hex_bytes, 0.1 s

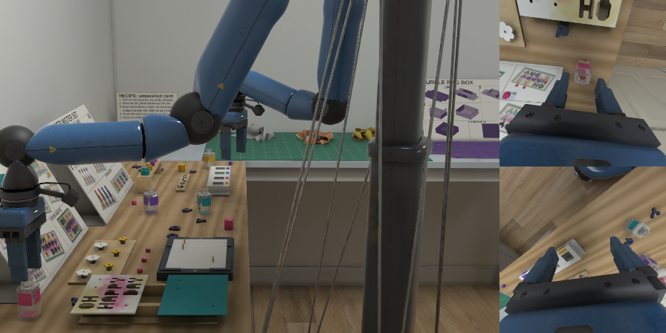R -45 383 1773, 0 100 0, -40 0 -92, 94. L -401 442 1037, 0 100 0, -7 0 -100, 48. Base. Camera 536, 0 23 97, 100 -1 0

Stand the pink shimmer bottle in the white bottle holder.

80080080080080080000080280189E8008008007DF800800800
